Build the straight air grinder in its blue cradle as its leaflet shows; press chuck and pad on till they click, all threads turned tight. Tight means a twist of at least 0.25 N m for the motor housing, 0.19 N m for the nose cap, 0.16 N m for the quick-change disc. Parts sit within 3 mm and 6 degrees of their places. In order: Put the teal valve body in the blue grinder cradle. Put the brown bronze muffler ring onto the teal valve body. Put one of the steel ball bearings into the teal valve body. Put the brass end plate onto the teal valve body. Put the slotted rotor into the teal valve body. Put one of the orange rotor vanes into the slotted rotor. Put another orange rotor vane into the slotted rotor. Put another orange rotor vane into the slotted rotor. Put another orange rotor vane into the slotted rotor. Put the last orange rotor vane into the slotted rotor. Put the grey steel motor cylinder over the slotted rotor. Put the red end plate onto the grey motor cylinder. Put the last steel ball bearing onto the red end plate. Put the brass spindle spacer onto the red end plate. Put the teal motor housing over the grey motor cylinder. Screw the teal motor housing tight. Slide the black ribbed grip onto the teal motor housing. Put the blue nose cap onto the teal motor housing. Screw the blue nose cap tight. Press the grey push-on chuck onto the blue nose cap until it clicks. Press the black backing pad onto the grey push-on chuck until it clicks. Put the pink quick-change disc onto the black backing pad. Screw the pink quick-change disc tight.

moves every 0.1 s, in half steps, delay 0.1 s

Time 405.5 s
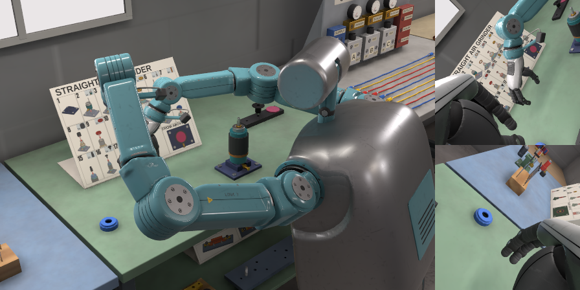C529 R443696572501600500415501447066t515506625i524586626m507587626e530651611 L448643520499600500519500402003t515466624i516440626m506456574e475640448

hold
hold
hold
hold
B499504500
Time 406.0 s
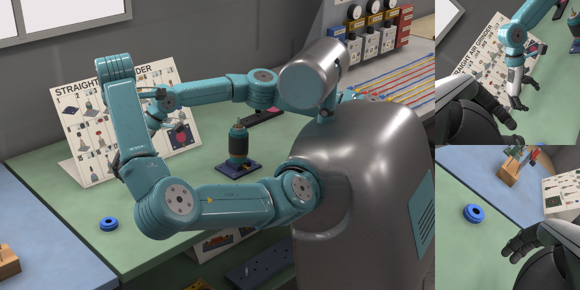C529 R442698572500600501413500451066t515506625i524586626m507587626e529652609 L448643520499600500519500402003t515466624i516440626m506456574e475640448

B497515500
B494529499
B492542499
B490551499
B490554499
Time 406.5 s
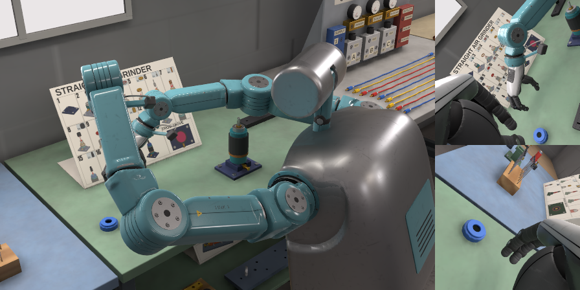C529 R435698556500600500413500451066t515506625i524586626m507587626e522652593 L442643505499600499519500402003t515466624i516440626m506456574e468640432

B490551499
B491543499
B494531500
B497516500
hold
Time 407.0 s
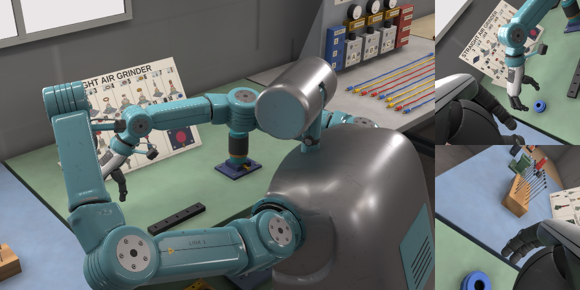C529 R426698536500600501413500451066t515506625i524586626m507587626e514652574 L433643485500600500519500402003t515466624i516440626m506456574e460640413

hold
hold
hold
hold
hold
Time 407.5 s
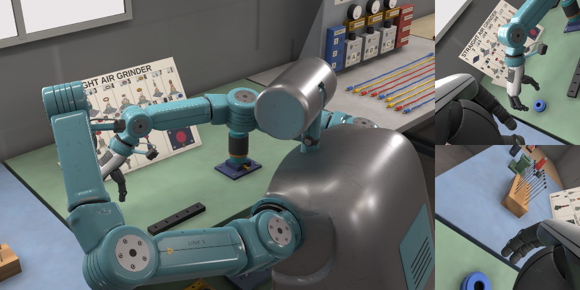C529 R427698537500600501413500451066t515506625i524586626m507587626e515652575 L433643486499600500519500402003t515466624i516440626m506456574e460640413

R499524498t500503500i500498500m500498500
R501548496t500504500e498534507
R501554498t500501500i500499500
R500544500t500504500i500498500m500497499
R500540500t499500500i499500500m500499500
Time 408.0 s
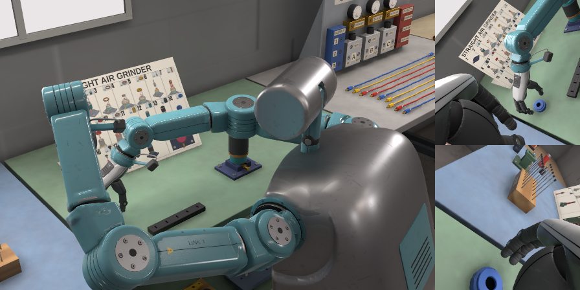C529 R427707537500600501413500451061t515509625i524585626m507585625e514658575 L433643486499600500519500402003t515466624i516440626m506456574e460640413

R500538500
R501524502t500499500i500501500
R500508500
hold
hold
hold
